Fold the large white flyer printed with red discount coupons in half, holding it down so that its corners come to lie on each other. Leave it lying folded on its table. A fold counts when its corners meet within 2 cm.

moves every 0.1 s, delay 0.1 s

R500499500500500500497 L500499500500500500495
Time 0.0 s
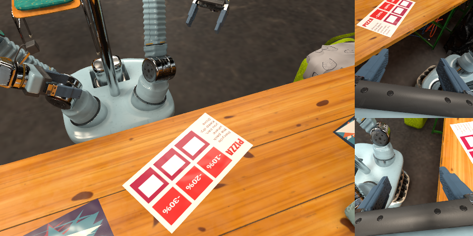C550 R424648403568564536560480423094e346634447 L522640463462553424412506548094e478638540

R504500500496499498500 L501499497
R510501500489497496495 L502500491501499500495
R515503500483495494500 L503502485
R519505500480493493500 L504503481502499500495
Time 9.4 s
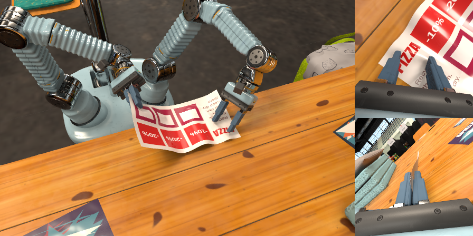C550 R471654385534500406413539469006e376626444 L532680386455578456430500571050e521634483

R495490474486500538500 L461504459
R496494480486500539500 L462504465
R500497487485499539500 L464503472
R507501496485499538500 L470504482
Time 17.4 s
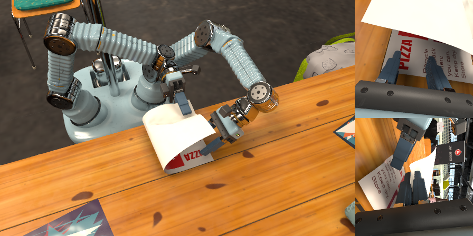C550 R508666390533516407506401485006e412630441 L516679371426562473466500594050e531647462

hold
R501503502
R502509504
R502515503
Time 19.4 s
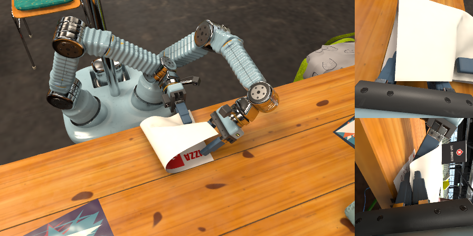C550 R509679391533515407505401485006e418632441 L516679371426561473466500594050e531647462

hold
hold
hold
hold
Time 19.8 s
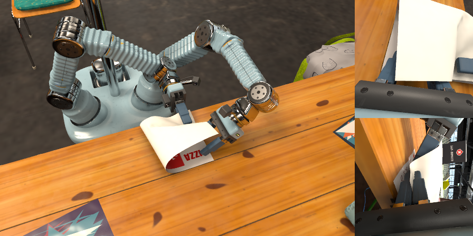C550 R509679391533516407505401485006e418632441 L516679371426561473466500594050e531647462

hold
hold
hold
hold
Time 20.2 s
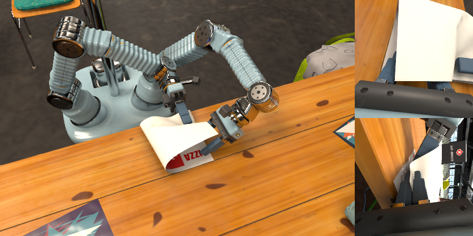C550 R509679391533515407505401485006e418632441 L516679371426561473466500594050e531647462

hold
hold
hold
hold
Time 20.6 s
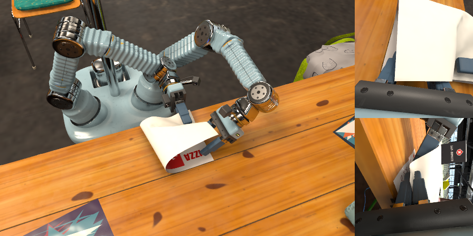C550 R509679391533515407505401485006e418632441 L516679371426561473466500594050e531647462

hold
hold
hold
hold
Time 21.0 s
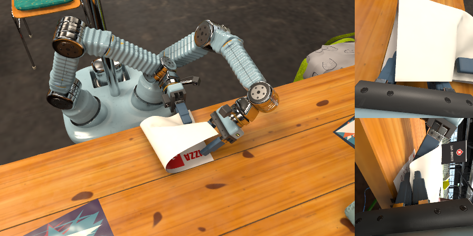C550 R509679391533516407505401485006e418632441 L516679371426561473466500594050e531647462

hold
hold
hold
hold
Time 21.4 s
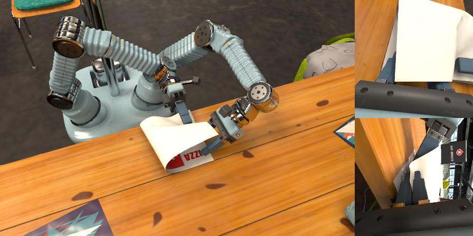C550 R509679391533515407505401485006e418632441 L516679371426561473466500594050e531647462

hold
hold
hold
hold
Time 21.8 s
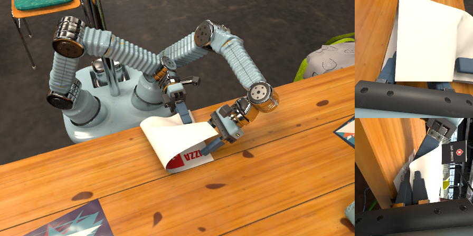C550 R509679391533516407505401485006e418632441 L516679371426561473466500594050e531647462

hold
hold
hold
hold
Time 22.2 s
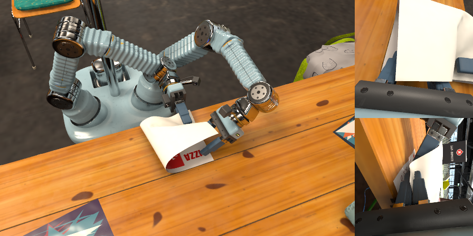C550 R509679391533516407505401485006e418632441 L516679371426561473466500594050e531647462

hold
hold
hold
hold
hold
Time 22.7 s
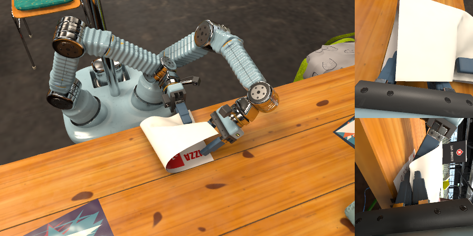C550 R509679391533515407505401485006e418632441 L516679371426561473466500594050e531647462

hold
hold
hold
hold
hold
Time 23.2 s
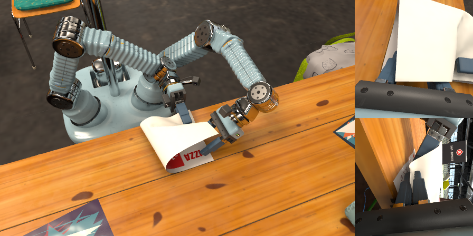C550 R509679391533516407505401485006e418632441 L516679371426561473466500594050e531647462

hold
hold
hold
hold
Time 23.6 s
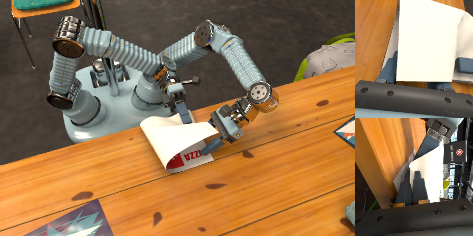C550 R509679391533516407505401485006e418632441 L516679371426561473466500594050e531647462

hold
hold
hold
hold
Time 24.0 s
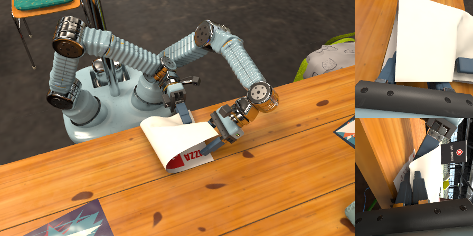C550 R509679391533516407505401485006e418632441 L516679371426561473466500594050e531647462

L499496500
L500492501
L507488504
L516486509
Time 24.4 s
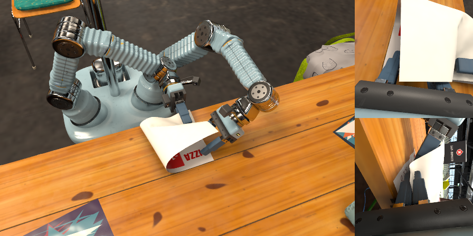C550 R509679391533516407505401485006e418632441 L516678371426562473466500594049e531647462

L533481518500499502500
L543474525499500504520
L535464524498500505500
L517456519498500505540
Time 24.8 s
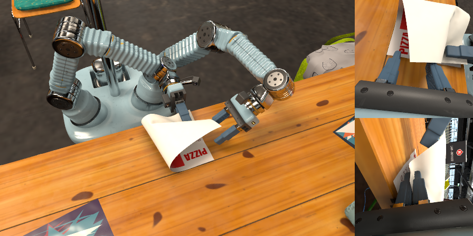C550 R509679391533516407505401485006e418632441 L530669379424559472465500594056e534649463

L500453513498500504530
L487457507499501504500
L471468500499501504500
L458481493
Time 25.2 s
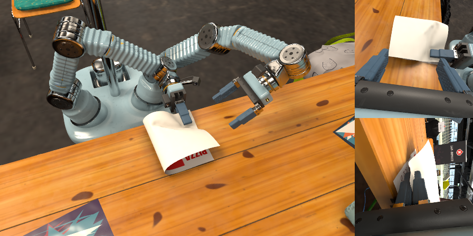C550 R509679391533516407505401485006e418632441 L530652383421554471465500594093e532648462

L444493487
L437502482500500499500
L442510482501500496500
L450516483502500494500
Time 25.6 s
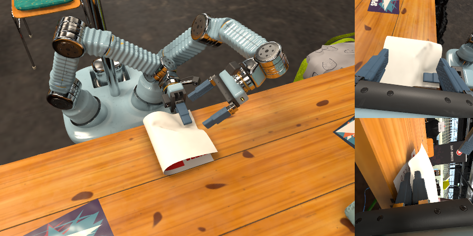C550 R509679391533516407505401485006e418632441 L507651377421553471466500594093e525641466

L460523486503500492500
L467528488503499490500e492497496
L472532490504499488500e493498495
L477533492504500488500
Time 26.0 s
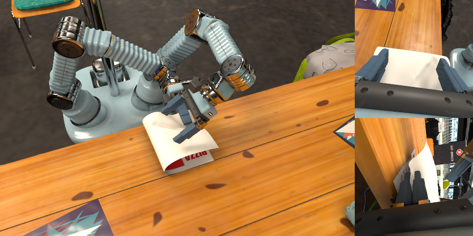C550 R509679391533515407505401485006e418632441 L492661372428564474466500594093e521639464

L479531493504500489500
L480528493503500490500
L482522494502500492500
L485517496502500495500
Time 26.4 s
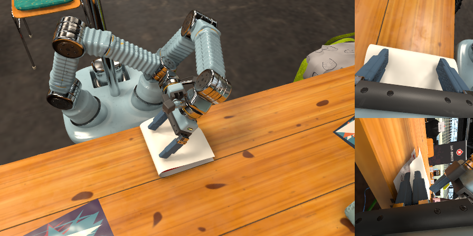C550 R509679391533516407505401485006e418632441 L483674369438575478466500594093e517639461

L490514498501500496500
L494512499501500497500
hold
L499501500
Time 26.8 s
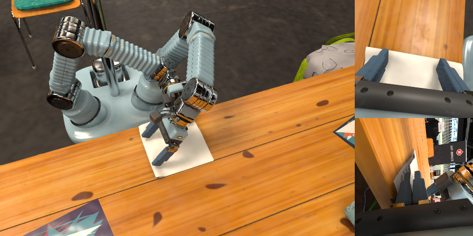C550 R509679391533516407505401485006e418632441 L480680368442579479466500594093e516639460

hold
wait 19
R499495500500499500514
R499490501500499500512
R499490503500500500500
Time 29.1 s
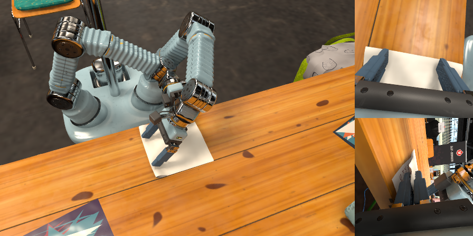C550 R509677390534516407506401485018e417632441 L480680368442579479466500594093e516639460

R497495506
R493497517
R488497530
R485497538
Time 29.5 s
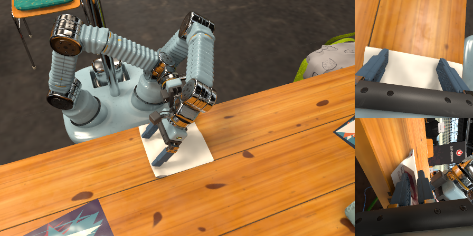C550 R506676397534516407506401485018e415631444 L480680368442579479466500594093e516639460

R485497537500500500540 L499500500
R489493526500500500540 L499494500
R494487513500501500540 L499485501
R497483508500501500540 L503471503
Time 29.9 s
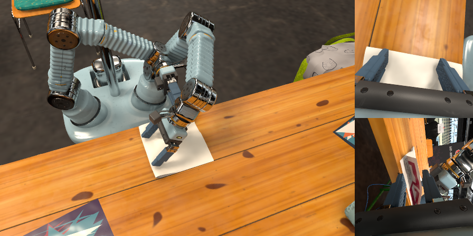C550 R502674408534516407506401486048e412629448 L480678368442579479466500594093e516639459

R497481508500500500540 L508460507
R496482506500500500532 L514455512
R497486504 L519456516
R498491503 L525463520
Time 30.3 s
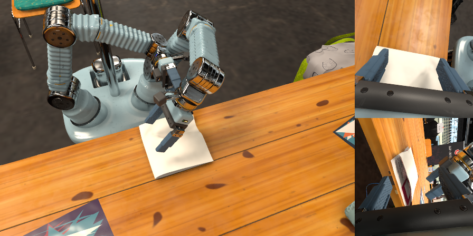C550 R501667411534516407506401485094e409628449 L486661372442579479466500594093e515638461

L529471523
L527481522
L522489518
L512495511
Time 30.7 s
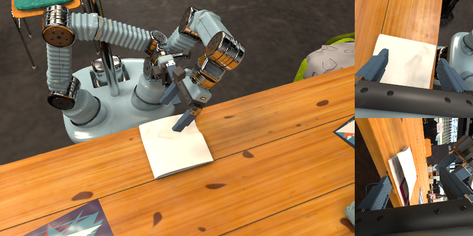C550 R501667411534516407506401485094e409628449 L497652380442579479466500594093e517637465

L504498505
hold
L499498500
hold
hold
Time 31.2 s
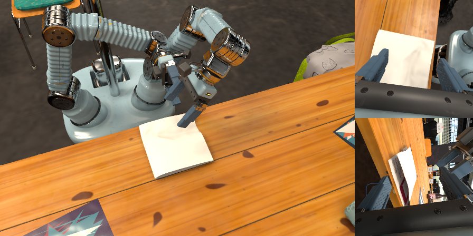C550 R501667411534516407506401485094e409628449 L498652381442579479466500594093e517637465

L508506507499500501460
L518515512499500503460
L522526515499500503460
L520534513499500501472
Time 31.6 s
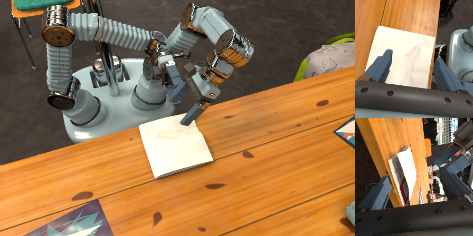C550 R501667411534516407506401485094e409628449 L503657384440577478466500594065e519636472

L515538511
L510537508
L506531505
L503524502
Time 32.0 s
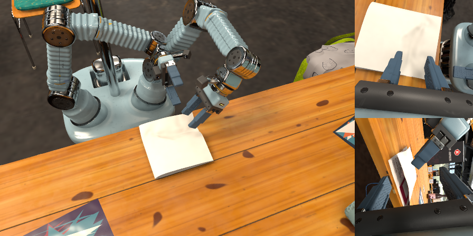C550 R501667411534516407506401485094e409628449 L509673388439576478466500594044e520635477

L501517501
L499511501
L499506501
L499504500
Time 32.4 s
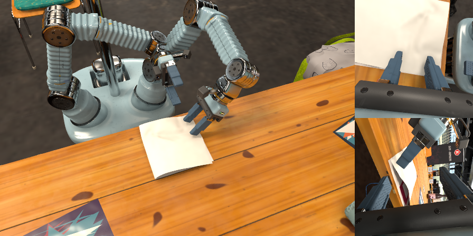C550 R501667411534516407506401485094e409628449 L510680388439576478466500594044e521635478

hold
hold
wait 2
L499496500
L500487501501500499540
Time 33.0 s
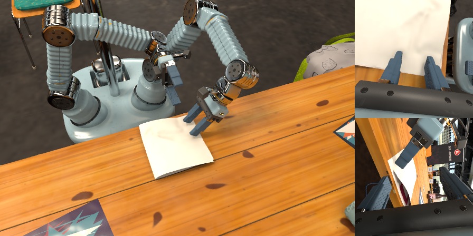C550 R501667411534516407506401485094e409628449 L510680388439576478466500594044e521635477

L502473502500500500540
R499498501 L506462504500500500540
L512459507500500500531
L517459510
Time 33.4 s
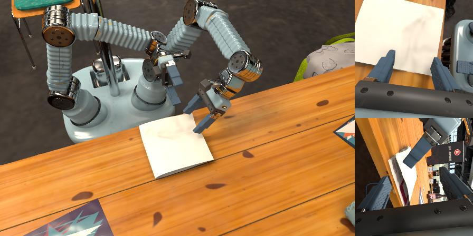C550 R501667411534516407506401485094e409628449 L512669389440577478466500594084e521635476

L521466512
L523474512
L521483511
L516490509
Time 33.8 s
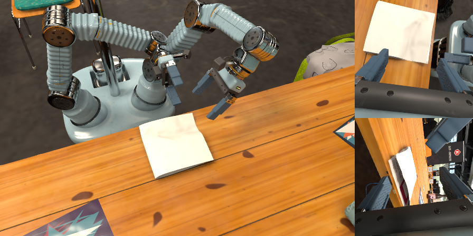C550 R501667411534516407506401485094e409628449 L521656394440577478466500594094e522637474

L508495505
hold
hold
hold
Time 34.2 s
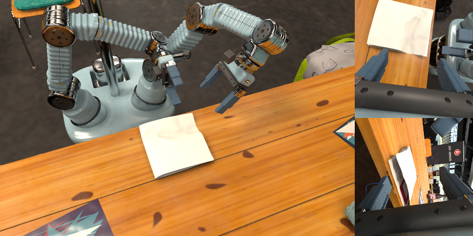C550 R501667411534516407506401485094e409628449 L525655396439576478466500594094e523637474

hold
R500499500500500500460 L491506486500500500460
R501499499500500500460 L482514473500500500460
R501499498500500500460 L478522466500500500460e503507483
R501499498500500499460 L479526466500500499469e504508484
